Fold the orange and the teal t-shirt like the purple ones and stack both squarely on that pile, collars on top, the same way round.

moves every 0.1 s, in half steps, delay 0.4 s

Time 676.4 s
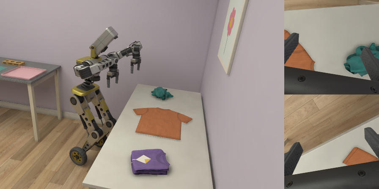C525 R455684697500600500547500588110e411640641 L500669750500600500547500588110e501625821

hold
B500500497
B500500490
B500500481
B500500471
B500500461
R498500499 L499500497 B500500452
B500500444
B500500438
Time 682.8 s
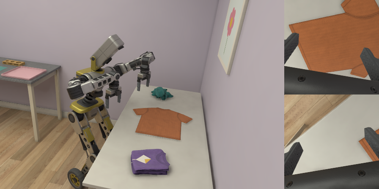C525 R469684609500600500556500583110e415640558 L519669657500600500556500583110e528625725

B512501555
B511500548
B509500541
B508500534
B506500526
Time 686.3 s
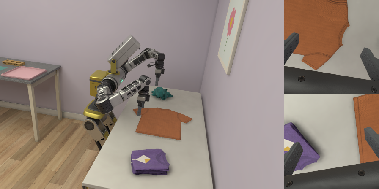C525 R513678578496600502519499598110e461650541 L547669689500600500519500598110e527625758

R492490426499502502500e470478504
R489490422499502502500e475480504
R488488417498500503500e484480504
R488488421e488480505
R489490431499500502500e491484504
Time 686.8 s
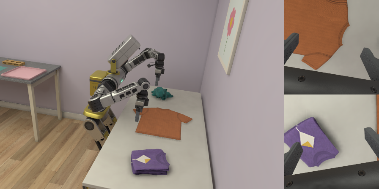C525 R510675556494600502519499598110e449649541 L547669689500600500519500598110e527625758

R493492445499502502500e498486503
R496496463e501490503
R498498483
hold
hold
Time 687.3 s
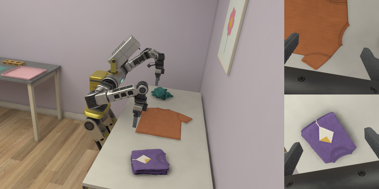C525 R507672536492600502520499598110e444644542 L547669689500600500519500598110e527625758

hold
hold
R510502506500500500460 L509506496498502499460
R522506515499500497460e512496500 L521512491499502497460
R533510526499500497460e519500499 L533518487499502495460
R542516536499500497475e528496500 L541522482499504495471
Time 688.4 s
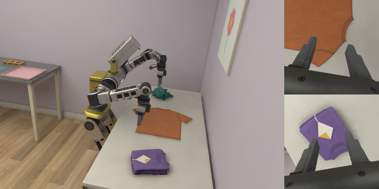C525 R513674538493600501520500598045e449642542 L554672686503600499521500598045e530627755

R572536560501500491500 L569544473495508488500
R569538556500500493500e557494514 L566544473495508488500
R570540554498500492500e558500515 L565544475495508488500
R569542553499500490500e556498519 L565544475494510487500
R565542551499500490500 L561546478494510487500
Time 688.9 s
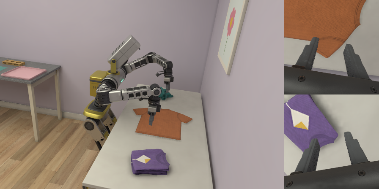C525 R532682553500600499520501598045e461638544 L572683679512599495529501596046e536632747

R563542548499500490500 L558546480495508488500
R562542545498500492500 L558546480495508488500
R560544544498500492500 L555546481495508488500
R560546544499500490500 L554546483495508488500
R557546542499500490500 L553546484495508488500
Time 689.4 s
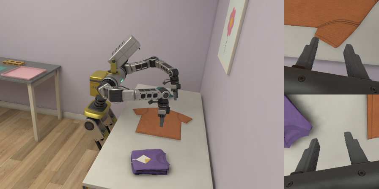C525 R551693568507600498520500598045e478637549 L589695672522597489537503593046e541640740

R556546539500500493500 L550546485494508490500
R554548538500500493500 L548548489494508490500
R551550536498500492500e546518536 L545548489497508489500
R548552532500500493500e545522538 L543548490498506492500
R548554530499500495500e544530539 L540548491498504492500
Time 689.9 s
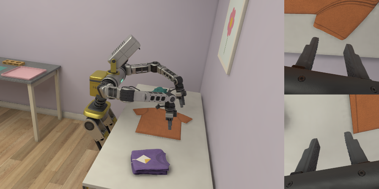C525 R567706580515599497520500598045e493639557 L604708667530594483544502590046e544649733

R542554527499500495500e537530535 L536546493497504494500
R536550525 L531542495499502495500
R528542519500500496500 L524536495499502495500
R524536514 L519532495
R517526510499500497500 L514522499499502497500
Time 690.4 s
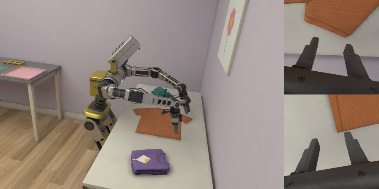C525 R581720590520598495520500598045e506646567 L617721663537590478550501587046e545660726

R511520509 L510514499
R507510504 L504508500501500498500
hold
L500500500
hold
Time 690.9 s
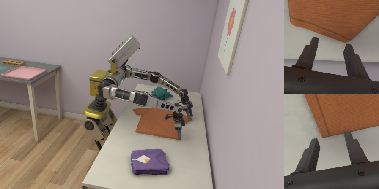C525 R589731595523597495520500598045e512653574 L623730662539589475552501585046e545667718

R500500500
R499504502 L500504500
R497508505501498498500 L500508500
R499510506 L500510500
R500510504 L500508500
R499510506 L501510498
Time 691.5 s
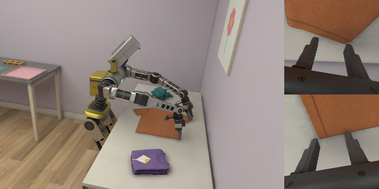C525 R590732595523597495520500598045e513654575 L624732662540588476552500585046e545668717

R499510506 L500510500
R501510503 L498510499
R500510500 L500512500
R500514500 L500514500
R500502500 L500502500500500500500
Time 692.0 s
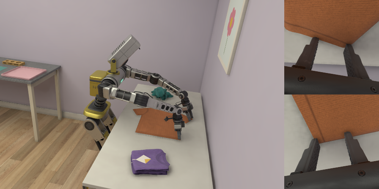C525 R589735597524597495519500598045e513655575 L624734662540588476552500585046e544669716

hold
hold
hold
hold
hold
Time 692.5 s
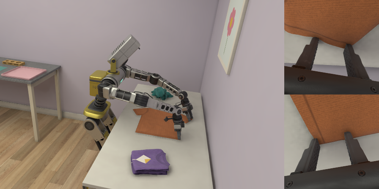C525 R589735597524597495519500598045e514656576 L624735662540588475552500585045e544670716

hold
R500504500
L500506500
R499506502
R499508502 L500508500
R499508502500500500500
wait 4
R499508502502500501490 L498508499502500501490
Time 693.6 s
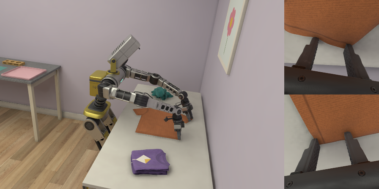C525 R589735597525597495520500598045e514656576 L624735662541588475552500585045e544670716

R500508504502500501490 L497508498502500501490
R499508509502500501490 L496508495501500503490
R500508512500500500490 L497508494499500502490
R500508512500500500490 L497508494500500500490
R501508510501500503490 L496510495502500501490
R501508510501500503490 L495510493502502501490
R502510513502500501492 L495508493502502501492
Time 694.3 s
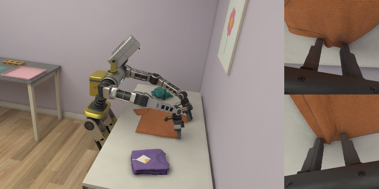C525 R589735598525597495520500598031e514656576 L623735662540588475552500585031e544670716

R501510510500500500494 L496510495501500503494
R501508505 L498510496
hold
hold
hold
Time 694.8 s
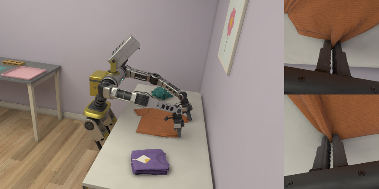C525 R590735600524597495520500598006e515656577 L622735660541588475553499585005e544670716

hold
R499506502 L497504498500500500500
R498502503501498498500 L494494499498498499500
R496496502500498496500 L490482501498496499500
R495490501500500496500 L487468502499494497500
R491484499499500495500 L485458503499492497500
R490480501498500492500 L476454505499492497500
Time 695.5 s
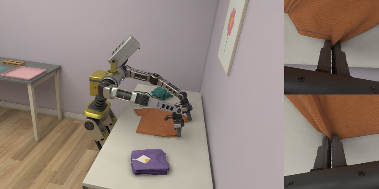C525 R590735601525597495520500598004e515656578 L622735660541588476552500585004e544670716

R486478501499500490500 L466452506498490496500
R483478502499500490500 L461452508498490496500
R480478502498500492500 L456454509500490496500
R479480504498500492500 L453458510500490496500
R476482505498500492500 L447464511498490496500
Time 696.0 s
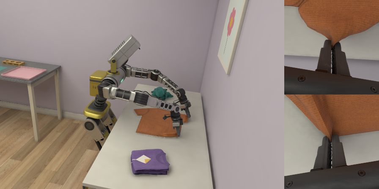C525 R588732601530595494520500598004e512652574 L618726660544587477547499588004e545662724

R474484506498500492500 L443466511498490496500
R473486503499500490500 L440470512499490497500
R470488504501500491500 L438476511499490497500
R472490505500500493500e478506474 L436484511499490497500
R472492505498500492500 L433488512499490497500
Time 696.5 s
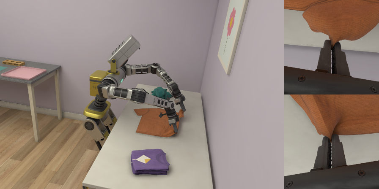C525 R582727602538592493520500598004e508646569 L605714663550584480538499592004e544651735

R470498504498500492500 L433496512498490496500
R471500506498500492500 L435502513499490495500
R472502505498500492500 L436510514500490496500
R472504505499500490500 L436516511499490497500e499496502
R472508505499500490500 L438522511499490497500
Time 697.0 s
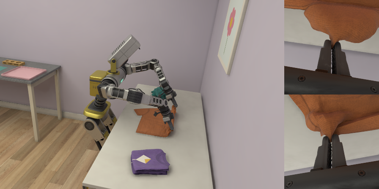C525 R575723603546589491520499598004e502645563 L588708666555582485529498596004e541645743

R475510504498500492500 L446524510499490497500
R485506503 L466518506499494497500
hold
hold
hold
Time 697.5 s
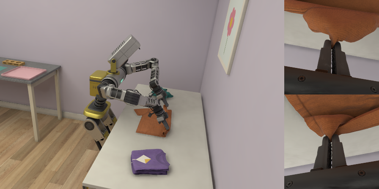C525 R567724605553584490520499598004e498645559 L571711670560579489520499598004e540644745

hold
hold
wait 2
R503500499499500497500 L507496500499500497500
R505500499498500492500 L514492499498500492500
R511498497498500487500 L525490496497500485500
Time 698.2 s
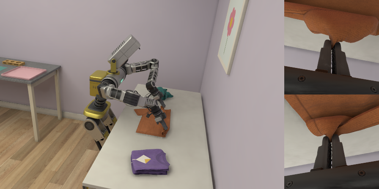C525 R565724605555583489520500598004e498646559 L566713671561579490518499598004e541645744

R514498496497500485500 L534486494496500479500
R515498497497500482500 L538484494495500476500
R515496497495500481500 L537484496495500476500
R516494496497500482500 L535482495495502476500
R514496496497500482500 L536482493497502477500
R514498496498500480500 L538484494496500479500
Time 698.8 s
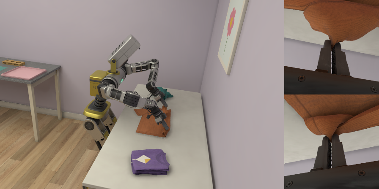C525 R567724605562578488520500598004e498648558 L571710670569572488518499598004e541646744

R515498497498500480500 L536482493494500478500
R515496495495500481500e508510507 L535482495495502476500
R513496501496500484500e520484521 L534482497497502477500
R511498513498500487500e544434555 L527486497497500482500
R509496501498502492500e552398586 L518492497497500489500
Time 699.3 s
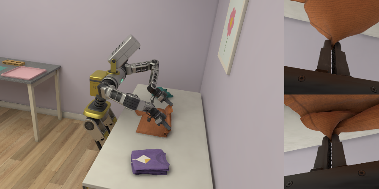C525 R571723604574565485520500598004e498652558 L582706668582555485519499598004e542647743

R507492488e530426564 L510496499499500495500
R502494489498502499500e508470523
hold
hold
hold
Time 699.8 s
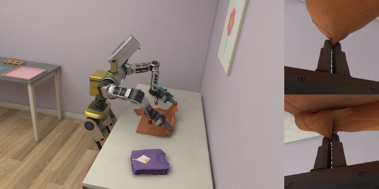C525 R574722605583554484519500598004e506641569 L590702667590539482519500598004e542650742

hold
hold
hold
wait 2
R503502499 L510508499501500503500
R505504499502500501500 L522518499501500505500
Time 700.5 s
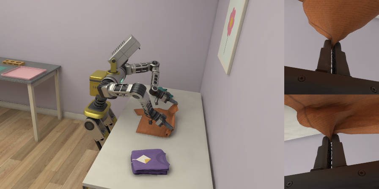C525 R575722603583554483520501598004e507638571 L590702667591538482519500598004e542650742

R507506500 L531526499500500507500
R507506500501500503500e498512492 L536530498501502510500
R507506500502498504500e493514484 L538532499502502513500
R507506500502498504500e495512488 L538530499503500511500
R506504501501500503500e498510492 L532526497502500508500
R504504500501500503500e496510491 L524520498500500507500
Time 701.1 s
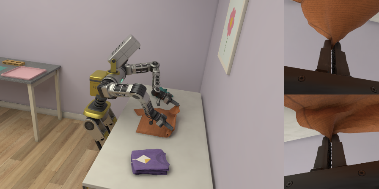C525 R576723603582554483520500598004e507638571 L595706667589542482520500598004e543651742

Re494512490 L506508501
R500500500 L489496503500500500500
R495498501e494510490 L478490506500500496500
R494498503e491512483 L471488506499500495500
R490500501501500503500e492514486 L464488507499500495500
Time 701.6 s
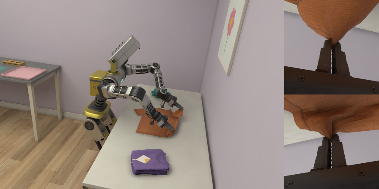C525 R577724603581557484520499598004e506642569 L604713666585550483520500598004e543653739

R490500501e493510489 L458490508499500495500
R489500503e493510489 L457496510499500495500
R489502503501500503500e493512489 L458500508
R487504502e493512489 L459508507
R486504501e493514492 L459514507501500503500
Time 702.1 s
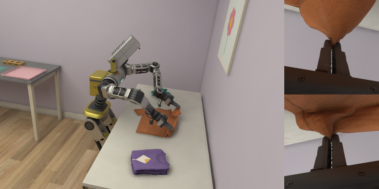C525 R576724603580558484520499598004e504645565 L596710668587547482521500598004e543652742

R485508503e493516489 L458522508501500505500
R485508505501500503500e493518489 L461524508501498505500
R486508504e493516489 L459526507502498508500
R485510503501500503500e493518492 L459530507502500508500
R486510504e495514493 L459534507501500510500
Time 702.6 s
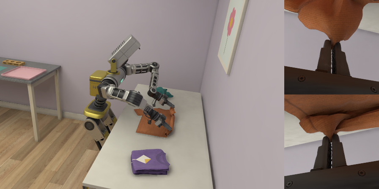C525 R572725604579559485520499598004e502648562 L584712670587546481521500598004e542653744

R486512501501500503500e493516492 L459536507503500511500
R487510502501500503500e493516492 L465534505503500511500
R489508503501500503500e493514492 L467534504501500510500
R492506502501500503500e496510495 L476528505500500507500
R495506501 L485520503501500505500
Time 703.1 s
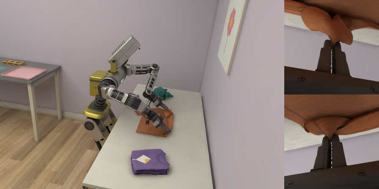C525 R568727605578561485520499598004e500652560 L573720672583553483520500598004e542657744

L491508499
hold
L500500500
hold
hold
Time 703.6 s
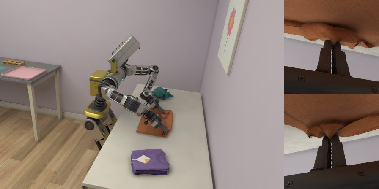C525 R566729606577562485520499598004e499656558 L566727673579559484520500598004e543661743

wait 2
R496500500499500502500 L490502501
R491502499500500504500 L479504504
R487502499500500504500 L473504507501500503500
R487502499500500504500e491512492 L470506508
R487502499e488512489 L473506507501500503500
R488502500500500504500e492510493 L476504505501500503500
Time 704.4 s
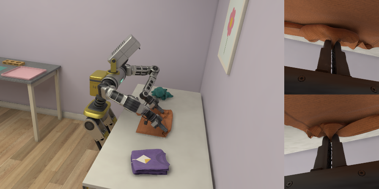C525 R565729606576563485520499598004e499655558 L565727673579559484520500598004e543661743

L486502504
R497502501 L495502501
hold
hold
hold
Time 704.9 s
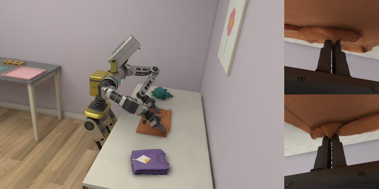C525 R562729606574566485520500598004e497657557 L558728675578561484520500598004e543663743

R498500499501500498529 L497500501501500503529
R496500500 L493498500
R490500501 L489498503501500503500
R486498504501500503500 L485498503500500504500
R481498505500500507500 L479494504501498505500
R476492505501500510500 L474488506502498508500
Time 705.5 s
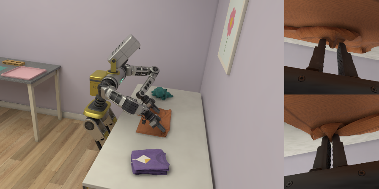C525 R562730605574566485520500598021e497658556 L557729675577562484520500598033e543663743

R471482506504500514500 L469480505502500513500
R466472506504500516500 L468470507503500518500
R465460508502500520500 L466460506504500521500
R464452507503500523500 L467452504504500521500
R466450506505500524500 L472450505504500521500
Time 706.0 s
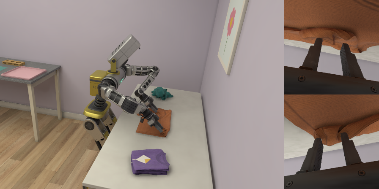C525 R557728607570570486520500598033e496656556 L551727677573566485520500598033e543662743

R472454505504500521500 L479456504504500521500
R484472504502500513500 L487474502504500514500
R496490502 L496492502501500505500
hold
hold
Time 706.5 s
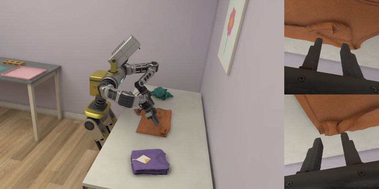C525 R547716608555582489520500598033e490646553 L543715678559580488520500598033e541652747

R514502496501500505489 L513502494500498504497
R528504491503500511500 L529506489500496512500
R545508487502498517500 L546512485502494520500
R557512485503496523500 L557516482504492525500e501496494
R559516486504496525500e532496525 L557522482504490530500
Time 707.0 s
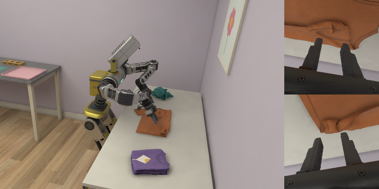C525 R546714609552585489520500598028e489643553 L542713678555582489520500598032e540649749

R552518486506498526500 L553524484504490530500
R544518488504498525500 L546526485505490528500
R537522489504496525500 L539530485503490527500
R530526492503496523500 L534532489502490524500
R525532493503496518500 L530536492500492521500
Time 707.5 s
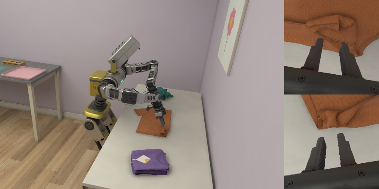C525 R560717605535594493517501598022e494643557 L556717674536593495512500599030e541649748

R521538496503496515500 L526542492499492518500
R516542496503496515500 L521546491500492516500
R511536497502496513500 L513540494500494512500
R505526499501498510500 L506528497500496507500
R497512501 L498514499
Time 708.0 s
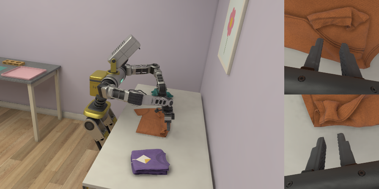C525 R569724603514599498514500599022e504647564 L565726671514599499503500600030e543655741

R490504501 L490504501499500502500
R484502500 L483500502
R480502502 L478500501
R474504501 L472502500
R468504503 L468502500
